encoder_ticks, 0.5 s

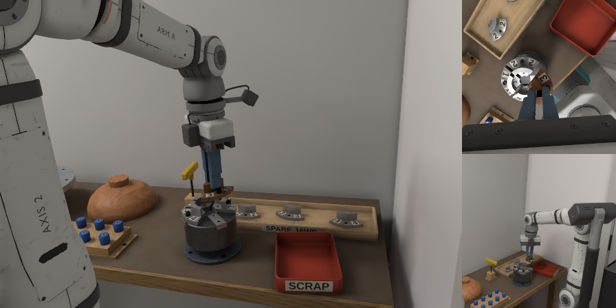R joints 9 -7 117 0 70 34, 404 -54 166, 0 0 -100, -68 -74 0, 10. Torso joints 396. Camera -198 -310 438, 89 32 -32, 31 -95 -8
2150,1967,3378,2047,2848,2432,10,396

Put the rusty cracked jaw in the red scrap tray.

2303,2011,3358,2046,2825,2279,0,396
